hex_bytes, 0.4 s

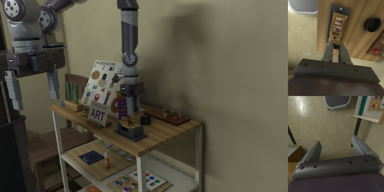R -287 169 622, 0 100 0, 58 0 82, 94. L -59 342 1003, 1 100 0, 71 -1 70, 21. Base. Camera 459, -1 27 96, 100 5 0

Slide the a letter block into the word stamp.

8008008008008008000007F17CD8928037FE87FFFF800800800
